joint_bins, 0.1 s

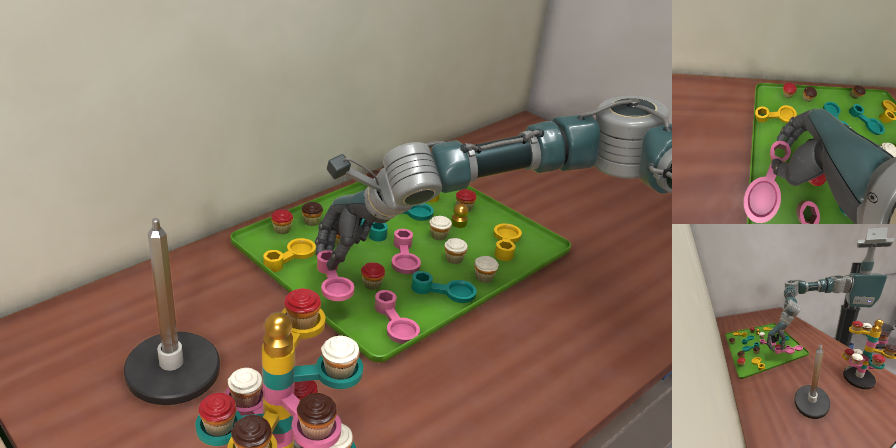R joints 80 75 -88 88 54 -63 107, 590 -494 74, 35 22 -91, 27 -95 -13, 26, tips 15 27 124, 23 68 125, 6 69 124, -10 40 59, -21 39 53. Torso joints 622. Base. Camera 606 466 778, -2 -83 -56, -100 0 4

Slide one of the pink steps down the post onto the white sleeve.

133 122 132 125 134 125 113 30 128 128 128 128 128 128 128 128 128 128 128 128 128 128 128 128 128 128 128
